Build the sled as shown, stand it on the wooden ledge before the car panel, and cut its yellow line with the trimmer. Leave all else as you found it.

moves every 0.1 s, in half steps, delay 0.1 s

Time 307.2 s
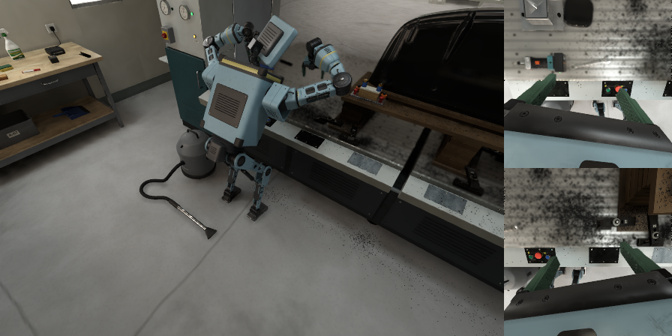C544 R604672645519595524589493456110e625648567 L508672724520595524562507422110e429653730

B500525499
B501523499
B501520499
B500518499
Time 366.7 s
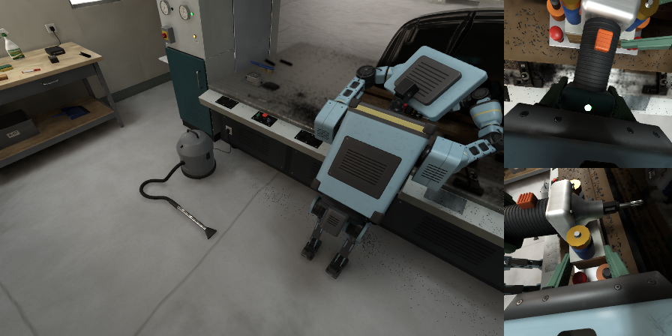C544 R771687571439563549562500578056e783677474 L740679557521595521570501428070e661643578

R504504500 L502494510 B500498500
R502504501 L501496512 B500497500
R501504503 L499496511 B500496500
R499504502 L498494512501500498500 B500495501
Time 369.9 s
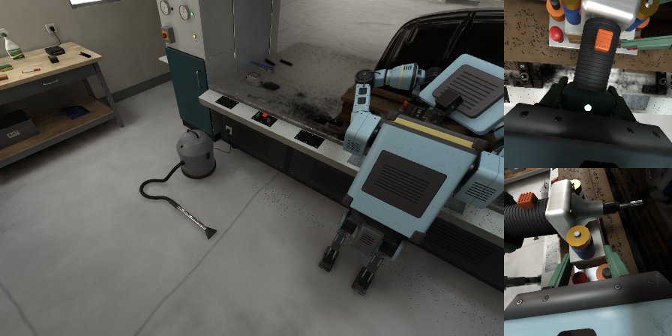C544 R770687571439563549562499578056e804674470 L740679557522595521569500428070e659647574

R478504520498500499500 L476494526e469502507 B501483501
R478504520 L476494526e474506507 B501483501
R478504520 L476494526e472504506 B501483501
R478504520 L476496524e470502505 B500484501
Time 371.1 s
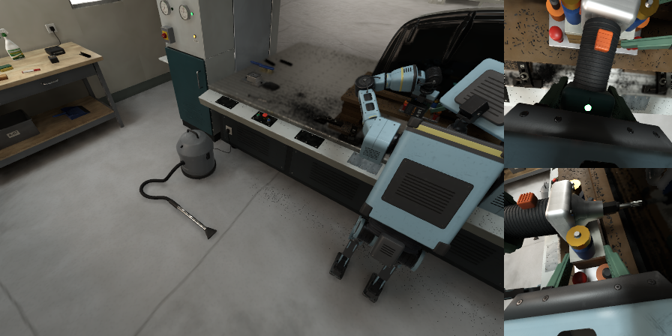C544 R770687571439563549562499578056e811672470 L740679557522595521569500428070e657651565

R483504516 L481496519e479504501 B501487501
R484504514 L482496518e480500499 B501488501
R486504513498500499500 L484496519 B501489501
R486504513 L485494517 B500490500
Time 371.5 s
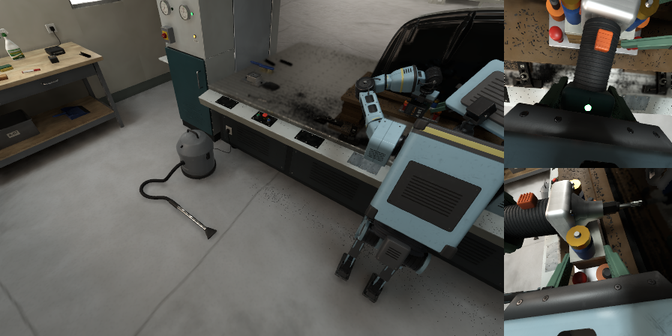C544 R770687571439563549562499578056e812672470 L740679557522595521569500428070e657652561

R486504513 L485494517 B500490500
R489504512 L487496516 B500491501
R490504511 L488496514 B501492501
R490506511 L488496514 B501492500
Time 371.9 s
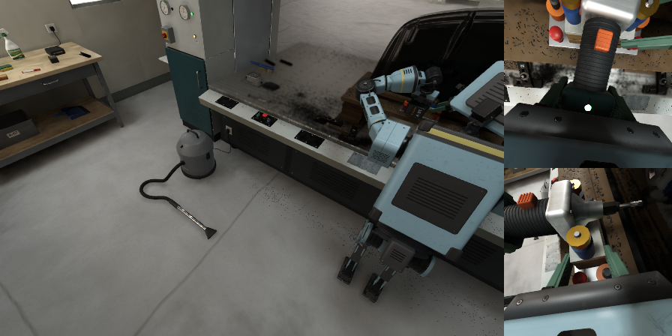C544 R770687571439563549562499578056e812671470 L740679557522595521569500428070e657653559

R491506509 L488496514 B500493500
R494506508 L491496513 B500494501
R495506506 L492496512 B500495500
R495506506 L493494510 B500495500
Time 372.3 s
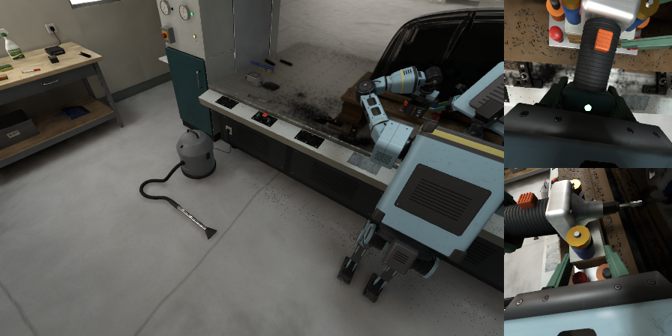C544 R770687571439563549562499578056e812671470 L740679557522595521569500428070e656654557

R497506505 L495494509 B500496500
R498506504 L496496507 B500497500
L496496507
R502506501
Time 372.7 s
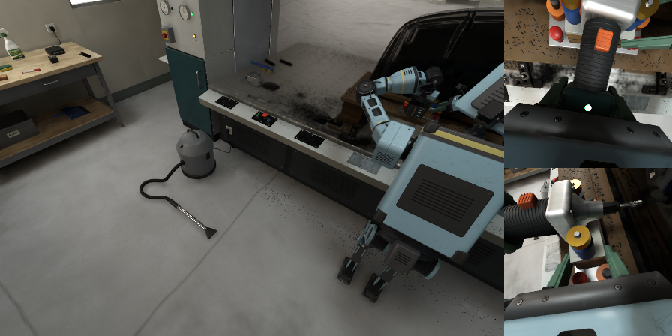C544 R770687571439563549562499578056e812671470 L740679557522595521569500428070e657654556

hold
hold
R504502500500500500500 L505496503502500501500
R505502498 L509496505
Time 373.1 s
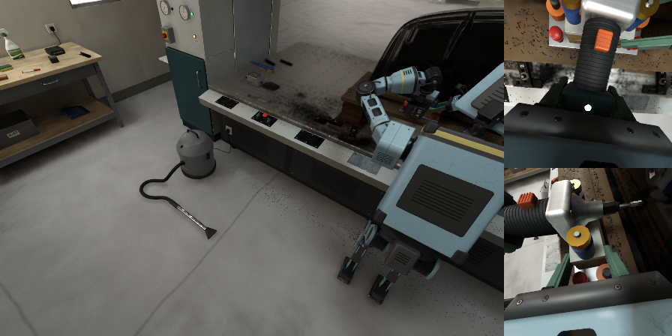C544 R770687571439563549562499578056e812671469 L740679557522595521569500428070e656654556

R508502497 L512498504
R512502495 L512498502
R514502491 L516498499
R519502490 L520498497500500500500
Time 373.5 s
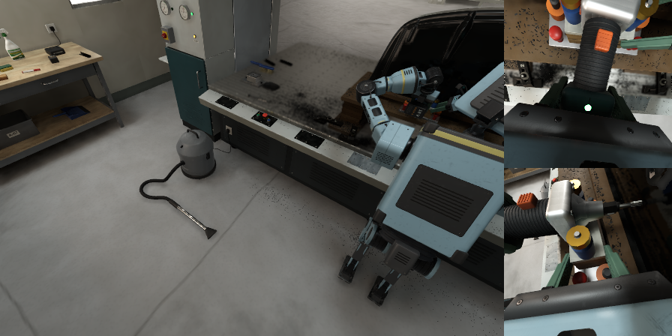C544 R771687571439563549562499578056e812671469 L740679557522595522570500428070e658654556

R523502487 L523498494
R523502485 L523498494
R523502485 L523498494
R523502487 L523498494
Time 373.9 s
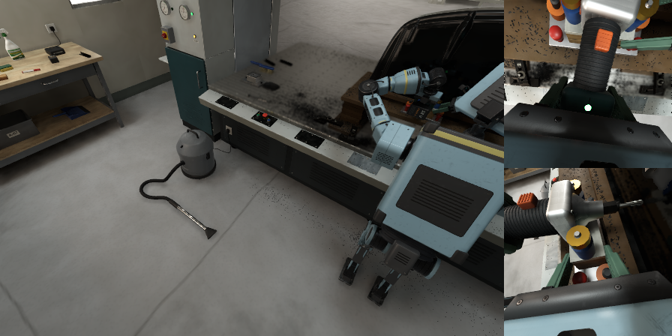C544 R773687568439562549562499578056e815672467 L743679554521595522570500429070e660653556

R524502488 L523498494
R525502486 L523498494
R525502486 L523498494
R525502486 L523498494
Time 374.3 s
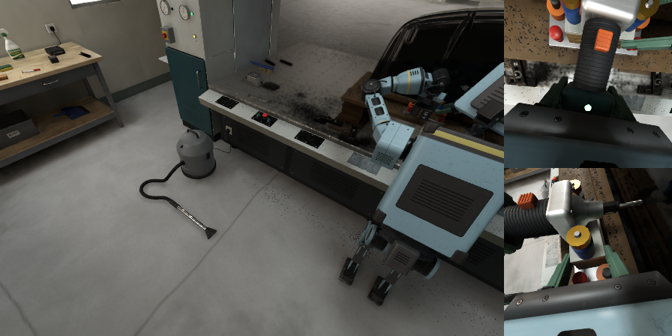C544 R776687566439562549562499578056e818673465 L746679552521595522570500429070e664652556

R525502486 L523498494
R525502486 L523498494
R525502486 L523498494
R525502486 L523498494
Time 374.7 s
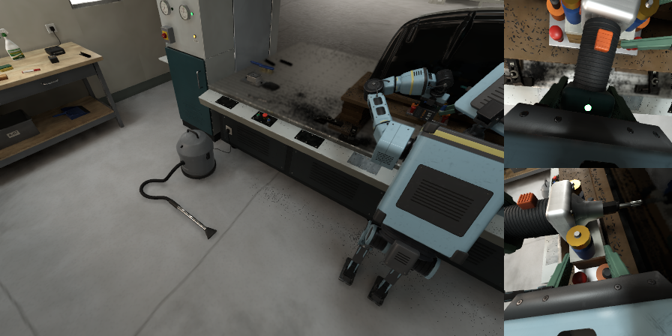C544 R780687563439562549562499579056e821673463 L749679549521595522570500429070e667652556

R524502488 L523498494
R525502486 L523498494
R525502486 L525498495
R525502486e516494486 L525498495
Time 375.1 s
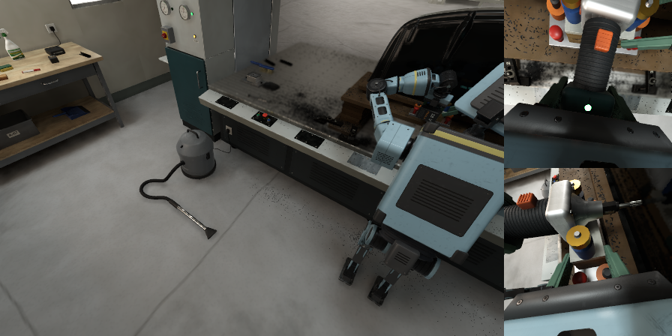C544 R783687561439562549562499579056e824674460 L752679546521595522570500429070e670651556

R524502488 L523498494
R524502488 L523498494
R525502486 L523498494e517496498
R525502486 L525496495e517496498
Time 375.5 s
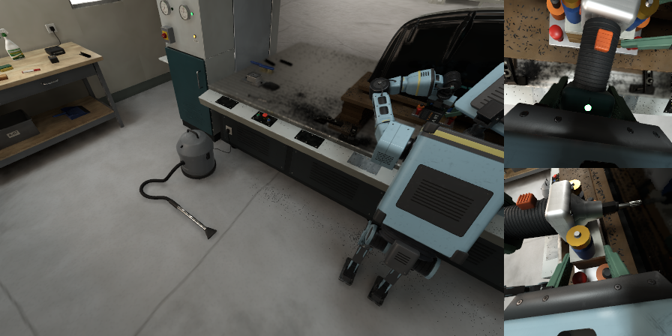C544 R786687558439562549562499579056e827674458 L755679544521595522570501429070e674650555

R525502486 L525496495e515494497
R523502485 L525498495e515494497
R523502485 L524498497e515494497
R523502487 L522498496e515496497
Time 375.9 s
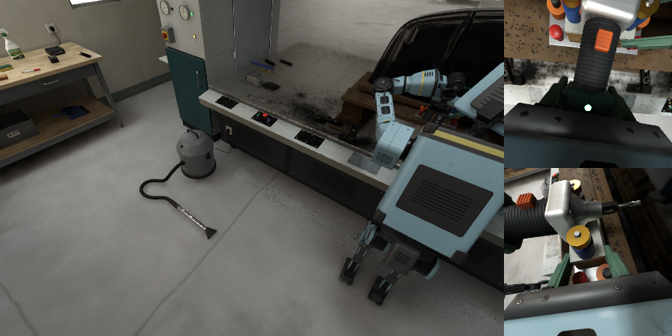C544 R789687556439562549562499578056e829674455 L759679541521595521570500429070e677649554

R524502488 L525498495e517498498
R525502486 L525498495e517498498
R525502486 L525498495e518496496
R523502485 L524498497e515498497
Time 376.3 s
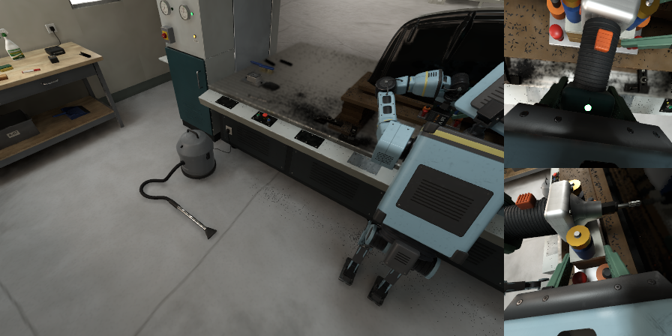C544 R792687553439562549562499578056e831675453 L762679539521595521570500429070e681648554

R523502487 L524498497e515498497
R523502487 L524498497e518498496
R523502485 L525498495e518498496
R525502486 L525498495e516496495
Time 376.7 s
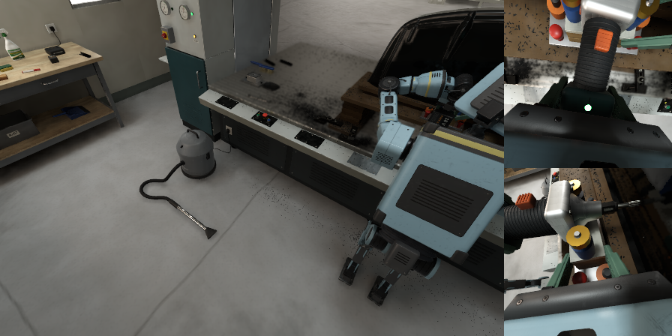C544 R795687551439562549562499578056e833675450 L764679536521595521570500429070e684648553

R525502486 L525498495e516496495
R523502487 L524498497e518500496
R523502487 L524498497e518500496
R523502487 L524498497e516498495
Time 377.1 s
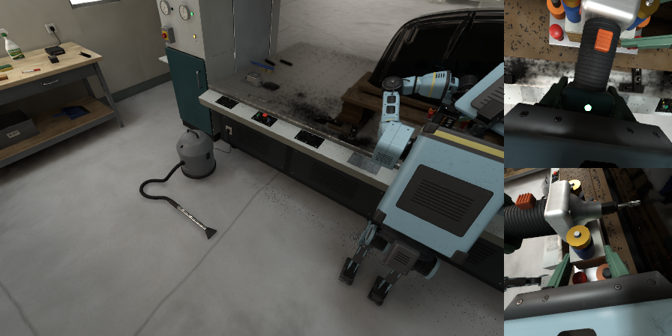C544 R798687548439562549562499578056e835676448 L768679533521595522570501429070e688647552

R523502487 L521498498e513498496
R521502490 L521498499e511498497
R517502493 Le506496497
R511502497 L512498506
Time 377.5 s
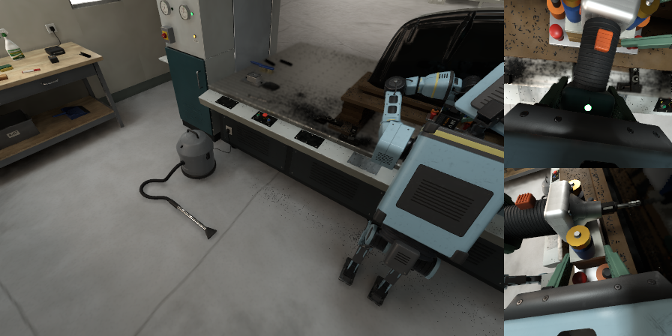C544 R801687546439562549562499579056e837676446 L770679531521595522570500429070e691646551

hold
hold
R509502500 L506498510
hold
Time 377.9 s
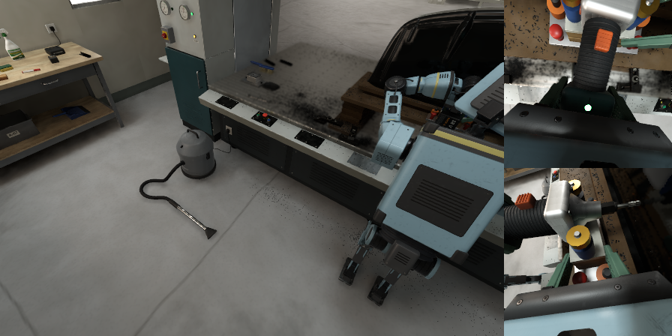C544 R801687546439562549562499579056e837676446 L770679531521595522570501429070e691646550

L507498508501502498500
R513502497 L511498506
R517502493 L515498501
R521502490 L519498498
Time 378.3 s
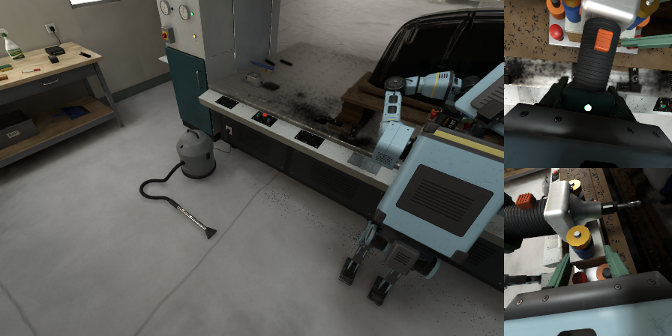C544 R801687546439562549562499579056e837676446 L770679531522595521570500429070e690646551

R524502488 L522498496
R525502486 L522498496
R523502485 L522498496
R523502487 L522498496
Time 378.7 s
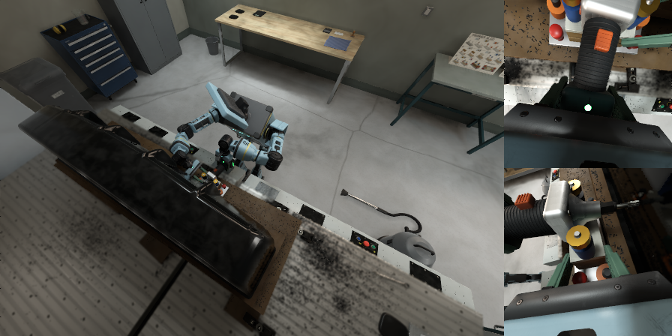C560 R421772384568562461450499413056e373761478 L450764403482595475421500561070e531731394

R476502510 L477498501
R473502510 L477498501
R473502510 L477498501
R473502510 L477498501
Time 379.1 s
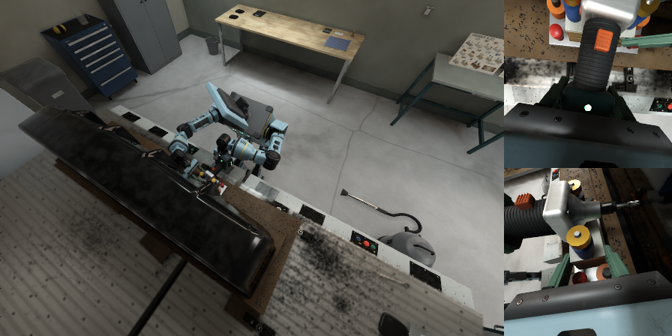C560 R418772386568562461450499413056e371762480 L446764405481595476421500561070e528730395

R475502511 L476498502
R475502511 L477498501
R475502511 L477498501
R473502510 L477498501
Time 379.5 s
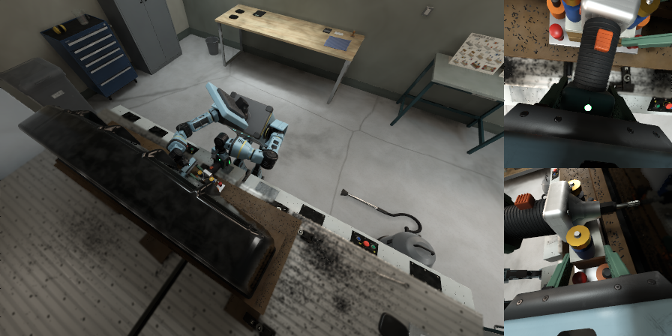C560 R414772388568562461450499413056e369762482 L443764407481595476421500561070e524730396

R473502510 L477498501
R475502511 L477498501
R475502511e489490512 L477498501
R475502511e490492510 L477498501
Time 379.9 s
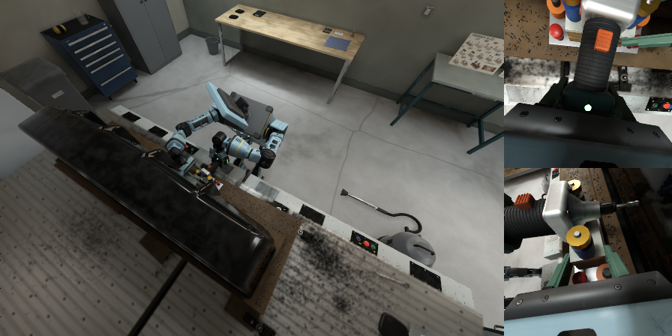C560 R411772390568562461450499413056e368763484 L440764409481595476421500561070e521729398

R475502511 L477498501
R476502510 L477498501
R476502510 L477498501
R473502510 L476498500
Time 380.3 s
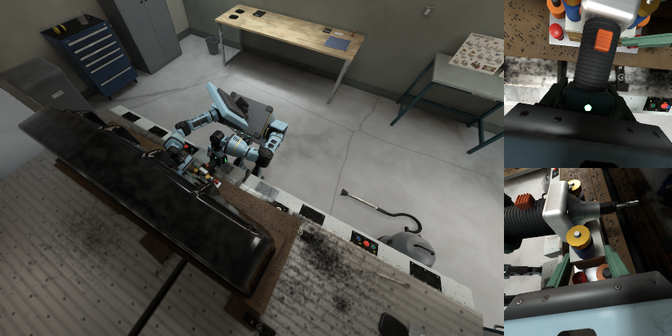C560 R408772392568562461450500413056e366762487 L436764411482595476420500561070e517729399

R473502510 L476498500
R475502511 L477498501
R476502510 L478498499
R476502510 L478498499
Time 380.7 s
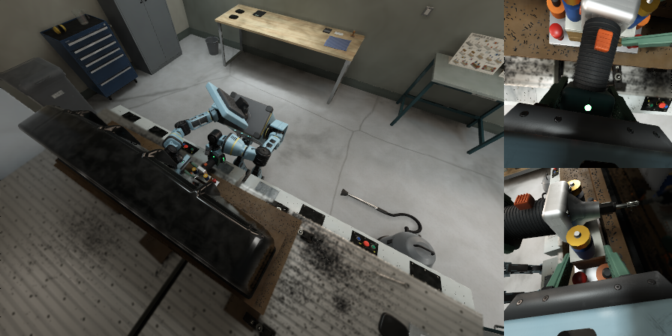C560 R404772394568562461450500413056e365763489 L433764414482595476421500561070e514729401

R475502511 L476498500
R475502511 L476498500
R475502511 L476498500
R476502510 L477498498
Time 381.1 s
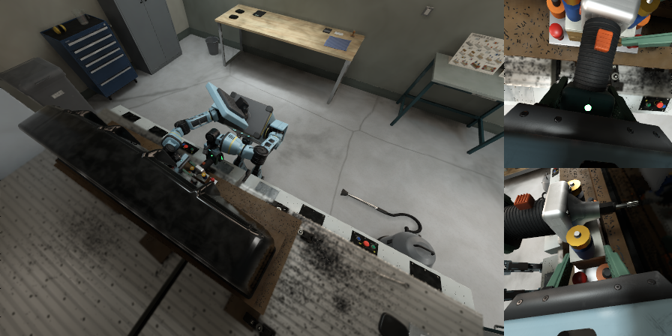C560 R401772396568562461450500413056e364763490 L429764416482595476421500561070e510729403

R476502510 L477498498
R475502511 L477498498
R475502511 L476498500497502500500e486498509
R475502511 L477498498e486498509
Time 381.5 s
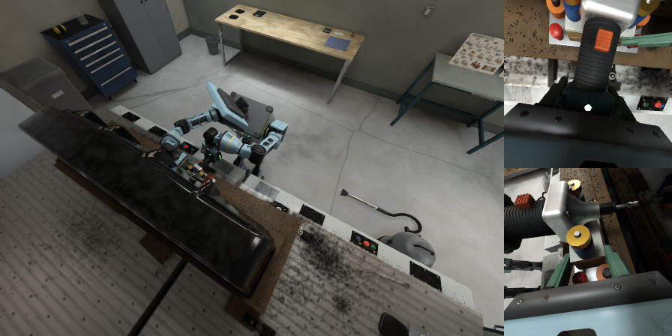C560 R397772398568562461450500413056e363763492 L426764418482595476421500561070e507728405

R476502510 L477498498e485496511
R476502510 L477498498e486500509
R475502511 L477498498e486500509
R475502511 L477498498e486500509
